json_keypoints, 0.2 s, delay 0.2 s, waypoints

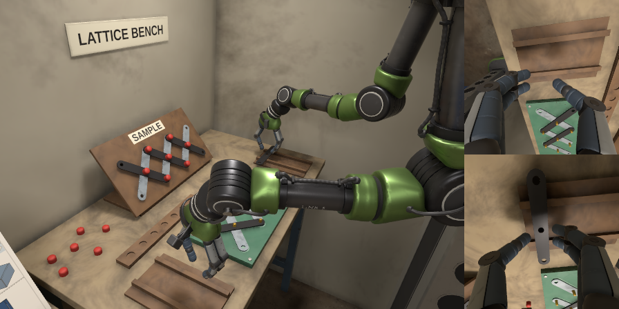R 490 -383 45, -4 0 -100, -100 -1 4, 34, tips 0 -26 146, 12 25 146, -12 25 147. L 374 303 96, -1 0 -100, 98 -21 -1, 35, tips 0 26 145, 12 -26 147, -12 -26 146. Base. Camera 119 702 613, 39 -79 -47, -88 -46 5
{"right": {"points": [494.5, -383.8, 164.5, 516.9, -383.2, 43.6, 463.2, -383.5, 45.6], "thumb": [0.0, -26.2, 145.7], "index": [11.5, 24.7, 146.5], "middle": [-11.5, 24.7, 147.0]}, "left": {"points": [375.5, 303.5, 215.5, 401.2, 297.6, 95.3, 347.3, 309.0, 95.8], "thumb": [0.0, 26.4, 145.1], "index": [11.5, -25.8, 146.7], "middle": [-11.5, -25.8, 146.2]}, "base": [0.0, 0.0, 0.000]}

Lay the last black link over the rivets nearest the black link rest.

{"right": {"points": [495.2, -384.0, 163.0, 517.5, -383.8, 42.0, 463.4, -384.5, 44.1], "thumb": [0.0, -26.1, 145.8], "index": [11.5, 24.6, 146.5], "middle": [-11.5, 24.6, 147.1]}, "left": {"points": [375.4, 303.8, 215.5, 401.1, 297.8, 95.2, 347.3, 309.2, 95.8], "thumb": [0.0, 26.4, 145.0], "index": [11.5, -25.9, 146.8], "middle": [-11.5, -25.9, 146.1]}, "base": [-0.1, 0.2, 0.000]}
